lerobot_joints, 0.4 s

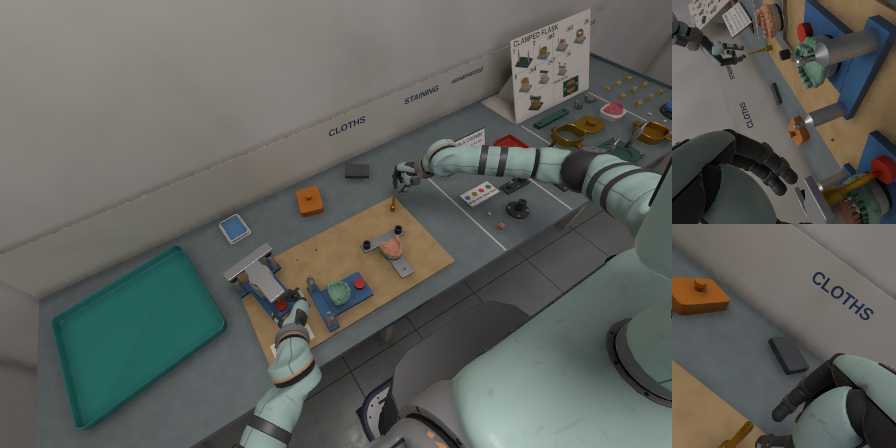R joints 44 47 -54 83 57 -54 67, 560 -215 104, 0 21 -98, 100 -1 0, 7, tips 13 25 104, 13 53 105, 5 37 62. L joints -2 58 -36 131 0 -47 6, 389 248 149, 77 36 -53, -43 90 0, 33, tips 12 -16 104, 20 -62 105, 5 -62 105. Torso joints 395. Base. Camera 63 234 827, 54 -25 -80, -50 -86 -8
{"right_j1.pos": 43.7, "right_j2.pos": 47.4, "right_j3.pos": -53.7, "right_j4.pos": 83.4, "right_j5.pos": 57.5, "right_j6.pos": -54.1, "right_j7.pos": 67.3, "right_grip.pos": 9, "right_thumb_x.pos": 12.6, "right_thumb_y.pos": 25.4, "right_thumb_z.pos": 104.5, "right_index_x.pos": 12.9, "right_index_y.pos": 53.4, "right_index_z.pos": 105.3, "right_middle_x.pos": 5.5, "right_middle_y.pos": 36.9, "right_middle_z.pos": 62.2, "left_j1.pos": -1.8, "left_j2.pos": 58.0, "left_j3.pos": -36.0, "left_j4.pos": 130.8, "left_j5.pos": -0.4, "left_j6.pos": -46.8, "left_j7.pos": 6.3, "left_grip.pos": 41, "left_thumb_x.pos": 12.5, "left_thumb_y.pos": -16.3, "left_thumb_z.pos": 104.2, "left_index_x.pos": 20.0, "left_index_y.pos": -61.9, "left_index_z.pos": 105.3, "left_middle_x.pos": 5.3, "left_middle_y.pos": -62.4, "left_middle_z.pos": 105.3, "t1.pos": 395.4, "forward.pos": 0.0, "left.pos": 0.0, "turn_left.pos": 0.0}

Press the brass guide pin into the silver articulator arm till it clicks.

{"right_j1.pos": 43.5, "right_j2.pos": 47.0, "right_j3.pos": -53.8, "right_j4.pos": 83.1, "right_j5.pos": 56.9, "right_j6.pos": -53.9, "right_j7.pos": 67.4, "right_grip.pos": 9, "right_thumb_x.pos": 12.6, "right_thumb_y.pos": 25.1, "right_thumb_z.pos": 104.5, "right_index_x.pos": 13.1, "right_index_y.pos": 53.5, "right_index_z.pos": 105.3, "right_middle_x.pos": 5.5, "right_middle_y.pos": 36.8, "right_middle_z.pos": 62.3, "left_j1.pos": -1.8, "left_j2.pos": 58.0, "left_j3.pos": -36.0, "left_j4.pos": 130.8, "left_j5.pos": -0.4, "left_j6.pos": -46.8, "left_j7.pos": 6.3, "left_grip.pos": 41, "left_thumb_x.pos": 12.8, "left_thumb_y.pos": -15.7, "left_thumb_z.pos": 104.6, "left_index_x.pos": 19.4, "left_index_y.pos": -62.0, "left_index_z.pos": 105.5, "left_middle_x.pos": 4.8, "left_middle_y.pos": -62.6, "left_middle_z.pos": 105.4, "t1.pos": 395.4, "forward.pos": 0.2, "left.pos": 0.1, "turn_left.pos": 0.0}
